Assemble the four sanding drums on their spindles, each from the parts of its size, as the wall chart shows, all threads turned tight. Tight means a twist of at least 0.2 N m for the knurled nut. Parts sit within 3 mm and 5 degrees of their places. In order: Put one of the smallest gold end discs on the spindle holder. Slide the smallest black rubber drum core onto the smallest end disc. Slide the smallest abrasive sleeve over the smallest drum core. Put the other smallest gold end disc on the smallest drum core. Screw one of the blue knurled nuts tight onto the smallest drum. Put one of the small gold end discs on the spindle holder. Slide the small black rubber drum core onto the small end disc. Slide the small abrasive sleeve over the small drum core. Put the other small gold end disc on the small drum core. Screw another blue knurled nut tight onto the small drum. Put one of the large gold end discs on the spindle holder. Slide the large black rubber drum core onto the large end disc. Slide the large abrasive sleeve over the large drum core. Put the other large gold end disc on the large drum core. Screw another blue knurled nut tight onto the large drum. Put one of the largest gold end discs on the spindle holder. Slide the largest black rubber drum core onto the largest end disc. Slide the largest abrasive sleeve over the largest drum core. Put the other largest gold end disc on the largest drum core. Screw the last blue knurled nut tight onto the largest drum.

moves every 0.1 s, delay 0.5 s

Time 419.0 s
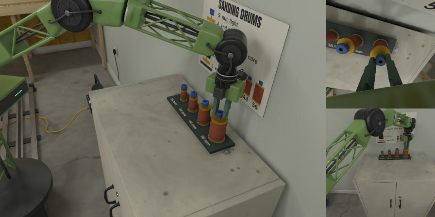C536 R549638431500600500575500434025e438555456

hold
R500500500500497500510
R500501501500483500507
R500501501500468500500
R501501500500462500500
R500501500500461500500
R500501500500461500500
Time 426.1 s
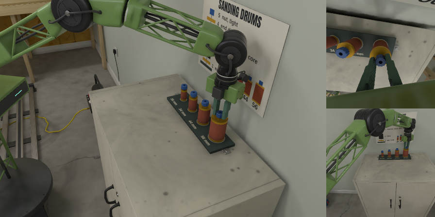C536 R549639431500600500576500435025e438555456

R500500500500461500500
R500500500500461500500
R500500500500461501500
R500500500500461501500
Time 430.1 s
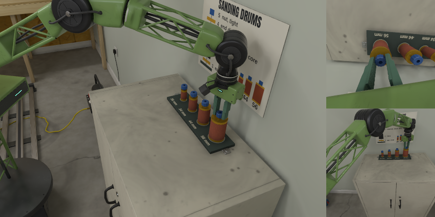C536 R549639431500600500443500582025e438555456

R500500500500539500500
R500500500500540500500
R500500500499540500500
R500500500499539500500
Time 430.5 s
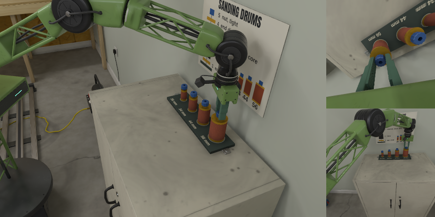C536 R549639431500600500500500600025e438555456

R500500501500539500500
R500500500500539500500
R500500500500539500500
R500500500500539500500
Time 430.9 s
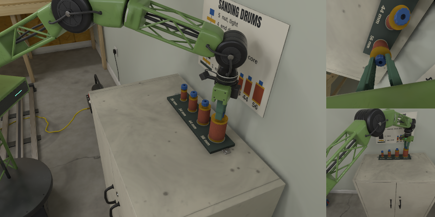C536 R549639431500600500558500582025e438555456

R500500501500539500500
R500500501500539500500
R500500500500539500500
R500500500500539500500
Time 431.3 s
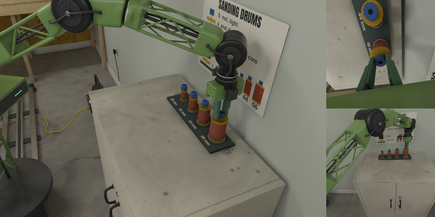C536 R549639431500600500594500534025e438555456

R500500500500539500500
R500500501500529500500
R500500501500512500500
hold
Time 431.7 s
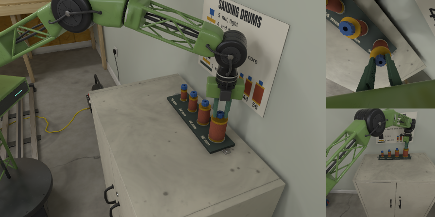C536 R549639431500600500597500475025e438555456

R500500500500500500500
R500500500500500500510
R500500500500490500507
R500500501500473500500
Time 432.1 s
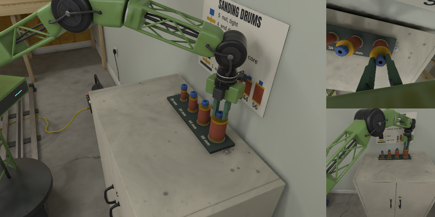C536 R549639431500600500574500433025e438555456

R500500500500463500500
R500500500500461500500
R500500500500461500500
R500500500500460500500
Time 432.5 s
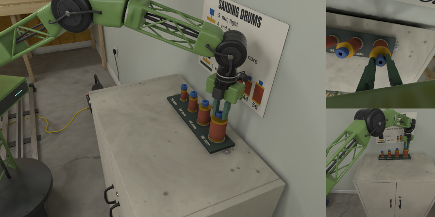C536 R549639431500600500578500437034e438555456

R500500500500460500500
R500500500500461500500
R500500500500461500500
R500500500500461500500
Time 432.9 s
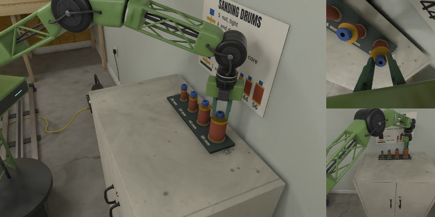C536 R549639431500600500600500491032e438555456

R500500500500461501500
R500500500500461501500
R501501500500461500500
R500500500500461500500
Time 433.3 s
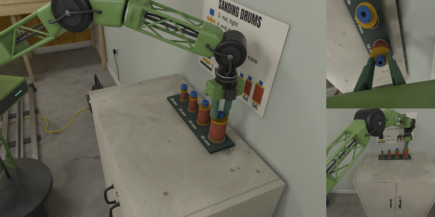C536 R549639431500600500587500550032e438555456

R500500500500461500500
R500500500500460500500
R500499500500460500500
R500500500500461500500
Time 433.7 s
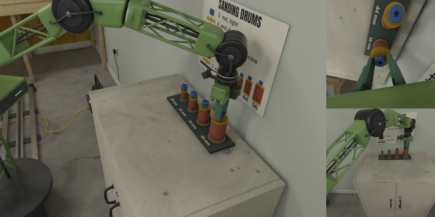C536 R549639431500600500543500590032e438555456

R500500500500461500500
R500500500500461500500
R500500500500461500500
R500500500500461500500
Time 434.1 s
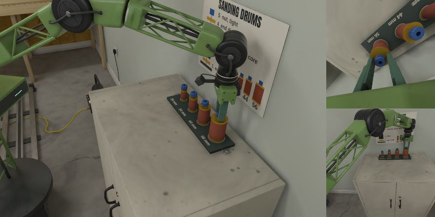C536 R549639431500600500483500598032e438555456

R500500500500461500500
R500500500500461500500
R500500500500461500500
R500500500500460500500
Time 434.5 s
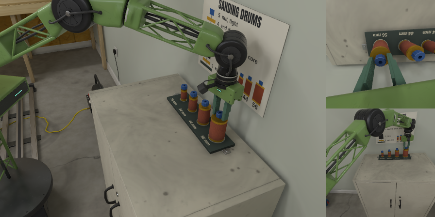C536 R549639431500600500430500571032e438555456

R500500500500460500500
R500500500500461500500
R500500500500461500500
R500500500500465500484
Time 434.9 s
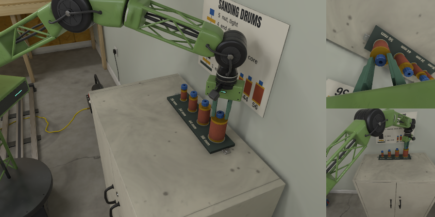C536 R549639431500600500402500518032e438555456

R500500500500491500500
R500500500500522500500
R500500500500537500500
R500500500500540500500
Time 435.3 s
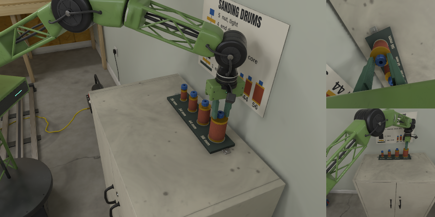C536 R549639431500600500409500458032e438555456

R500500500500540500500
R500500500500540500500
R500500500500539500500
R500500500500539500500
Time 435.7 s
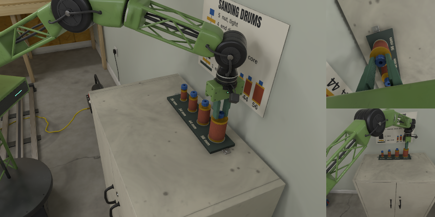C536 R549639431500600500403500474025e438555456

R500500500500539500500
R500500500500539500500
R500500500500540500500
R500500500500540500500
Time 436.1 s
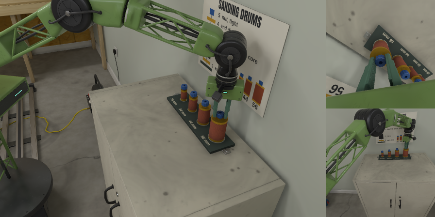C536 R549639431500600500406500535025e438555456

R500500500500539500500
R500500500500539500500
R500500500500539500500
R500500500500539500500
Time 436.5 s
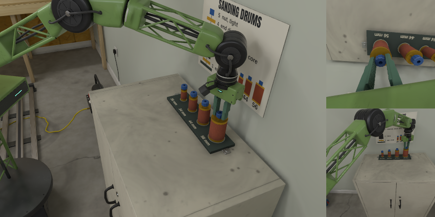C536 R549639431500600500443500582025e438555456

R500500500500539500500
R500500500500540500500
R500500500500540500500
R500500500500539500500
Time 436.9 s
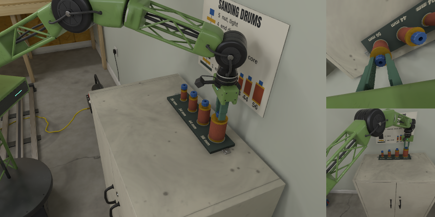C536 R549639431500600500501500600025e438555456

R500500500500539500500
R500500500500539500500
R500500500500539500500
R500500500500540500500
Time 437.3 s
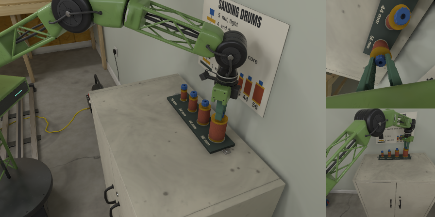C536 R549639431500600500558500581025e438555456

R500500500500540500500
R500500500500539500500
R500500500500539500500
R500500500500539500500
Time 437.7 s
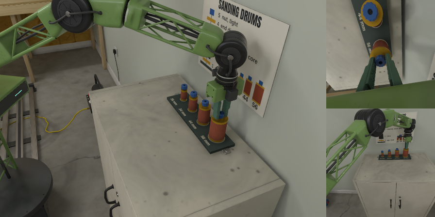C536 R549639431500600500594500534025e438555456

R500500500500539500500
R500500500500534500500
R500500500500519500500
R500500500500506500500
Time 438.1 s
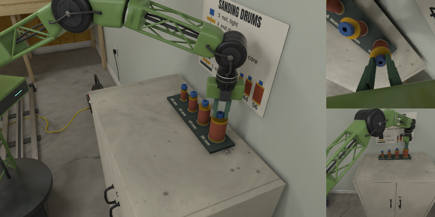C536 R549639431500600500596500473025e438555456

hold
hold
R500500500500483500510
R500500500500466500507
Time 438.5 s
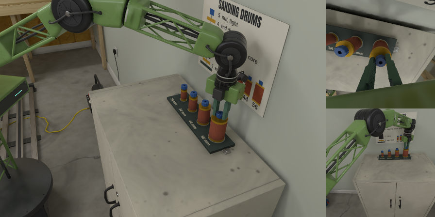C536 R549639431500600500574500433025e438555456

R500500500500461500500
R500500500500461500500
R500500500500461500500
R500500500500461500500
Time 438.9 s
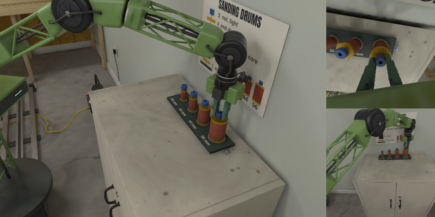C536 R549639431500600500580500440025e438555456

R500500500500461500500
R500500500500461500500
R500500500500461500500
R500500500500461500500
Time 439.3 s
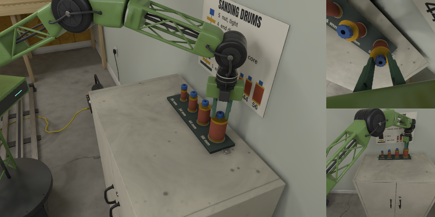C536 R549639431500600500600500497032e438555456

R500500500500461500500
R500500500500461500500
R500500500500461500500
R500500500500461500500
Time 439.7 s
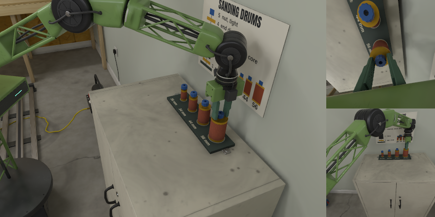C536 R549639431500600500584500554032e438555456

R500500500500461500500
R500500500500461500500
R500500500500461500500
R500500500500461500500
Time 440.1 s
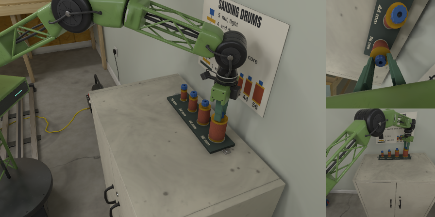C536 R549639431500600500538500593032e438555456

R500500500500461500500
R500500500500461500500
R500500500500461500500
R500500501500461500500
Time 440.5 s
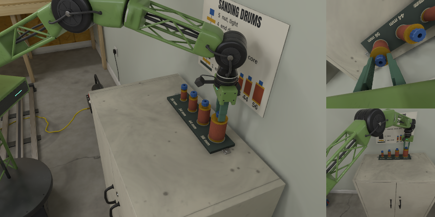C536 R549639431500600500478500598032e438555456

R500500501500461500500
R500499500500461500500
R500500499500461500500
R500500500500461500500
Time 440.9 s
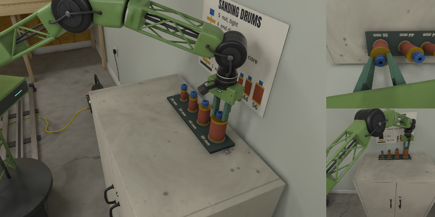C536 R549639431500600500427500568032e438555456

R500500500500461500500
R500500500500461500500
R500500500500461500500
R501500500500473500484
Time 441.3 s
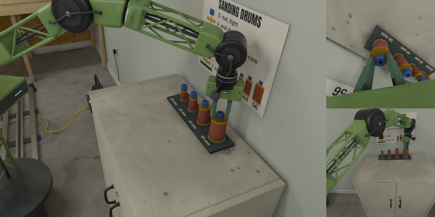C536 R549639431500600500401500514032e438555456

R500500500500504500500
R500500500500530500500
R500500500500539500500
R500500500500540500500
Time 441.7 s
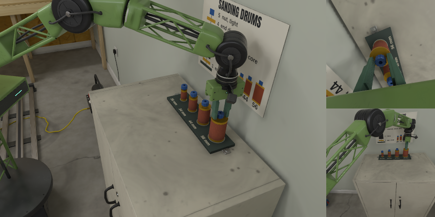C536 R549639431500600500411500455032e438555456

R500500500500540500500
R500500500499539500500
R500500500499539500500
R500500500500539500500
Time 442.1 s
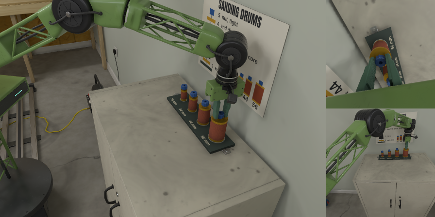C536 R549640431499600500402500483025e438556456

R500500500500539500500
R500500500500539500500
R500500500500539500500
R500500500499539500500
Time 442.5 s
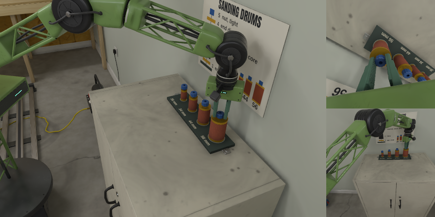C536 R549640431500600500409500542025e438555456

R500500500499539500500
R500500500500539500500
R500500500500539500500
R500500500499539500500
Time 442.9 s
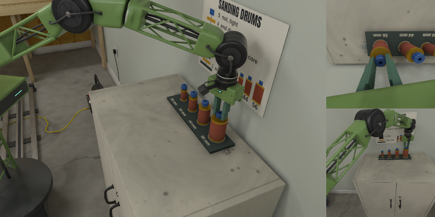C536 R549640431500600500450500586025e438556456

R500500500499539500500
R500500500500539500500
R500500500500539500500
R500500500500539500500
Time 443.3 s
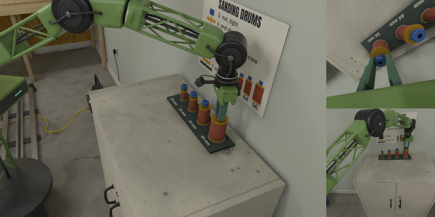C536 R549640431500600500508500600025e438555456

R500500500500539500500
R500500500500540500500
R500500500500540500500
R500500500500539500500
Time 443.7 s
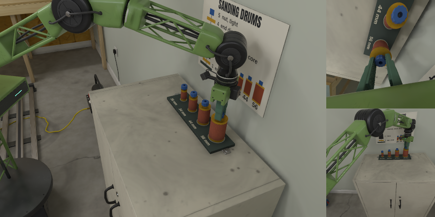C536 R549640431500600500563500577025e438555456

R500500500500539500500
R500500500500539500500
R500500500500539500500
R500500500500539500500
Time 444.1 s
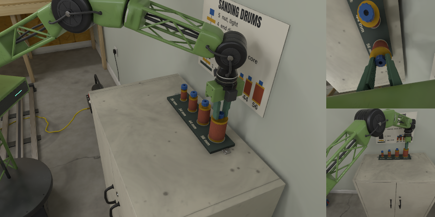C536 R549640431500600500596500527025e438555456

R500500500500539500500
R500500500500528500500
R500500500500512501500
hold
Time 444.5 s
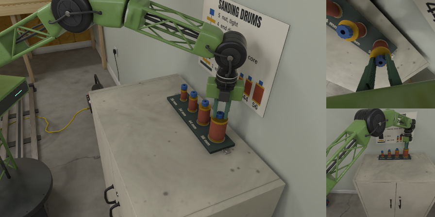C536 R549640431500600500595500467025e438555456

hold
R500500500500483500510
R500500500500466500507
R500500500500460500500
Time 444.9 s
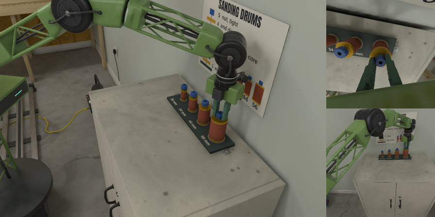C536 R549640431500600500574500432025e438555456

R500500500500460500500
R500499500500460500500
R500500500500460500500
R500500500500460500500
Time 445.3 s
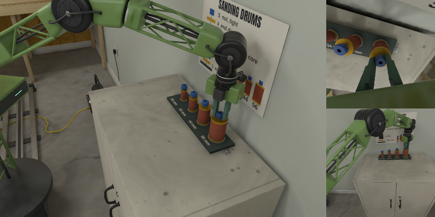C536 R549640431500600500588500453034e438555456

R500500500500460500500
R500500500500461501500
R500500500500461501500
R500500501500460500500
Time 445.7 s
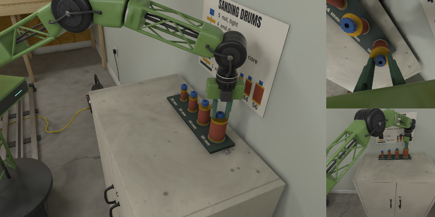C536 R549640431500600500599500514032e438555456

R500499500500460499500
R500500500500460500500
R500501500500460501500
R500500500500461500500
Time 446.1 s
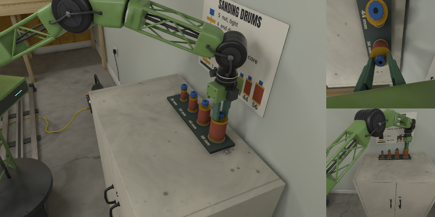C536 R549640431499600500573501568032e438556456

R500500500500461500500
R500500500500460500500
R501501500500460500500
R500499500500460500500
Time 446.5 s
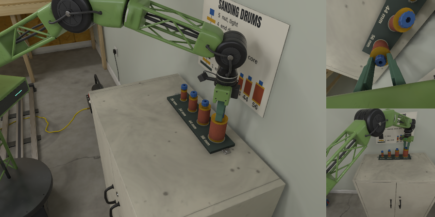C536 R549640431500600500520500598032e438556456

R500500500500460500500
R500500500500461500500
R499500500500461500500
R500500500500460500500
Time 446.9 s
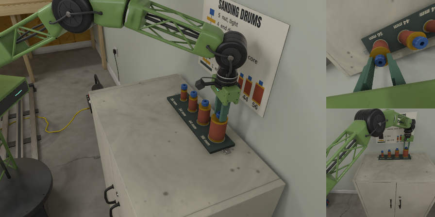C536 R549640431500600500459500591032e438555456

R500500500500460500500
R500500500500460500500
R500500500500460500500
R500500500500461500500
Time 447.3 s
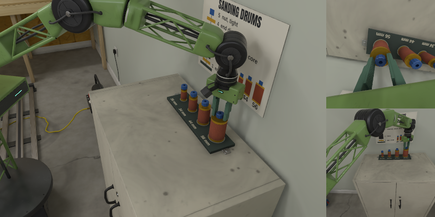C536 R549640431500600500414500551032e438555456

R500500500500461500500
R500500500500460500500
R500500500500467500500
R500500500500483500500
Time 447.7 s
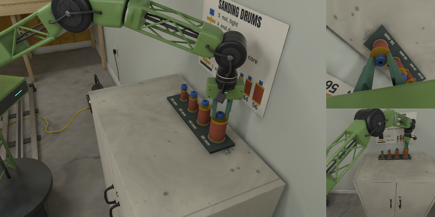C536 R549640431500600500400500492032e438555456

R500499500500495500500
hold
R500500500500500500468
hold
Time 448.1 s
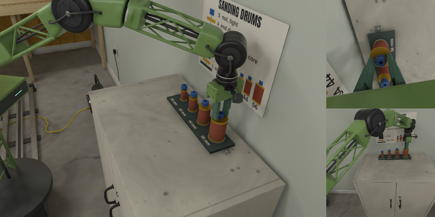C536 R549640431500600500421500439032e438555456

hold
hold
hold
hold
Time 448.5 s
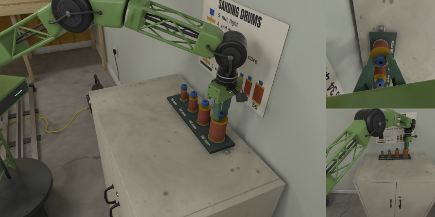C536 R549640431500600500424500435030e438555456

R500500500500517500500
R500500500500534500500
R500500500500539500500
R500500500500539500500
R500500501500539500500
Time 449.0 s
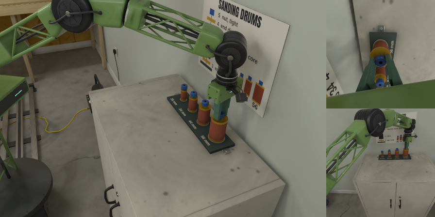C536 R549640431500600500424500435025e438555456

R500500501500539500500
R500500500500539500500
R500500500500539500500
R500500500500539500500
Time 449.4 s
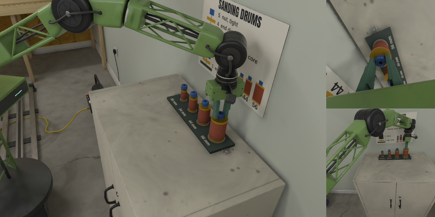C536 R549640431500600500401500486025e438555456

R500500500500538500500
R500500500500538500500
R500500501500539500500
R500500501500539500500
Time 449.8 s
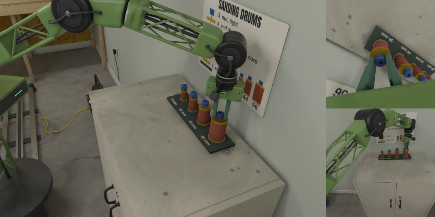C536 R549640431500600500411500545025e438555456

R500500500500539500500
R500500500500539500500
R500500500500539500500
R500500500500539500500
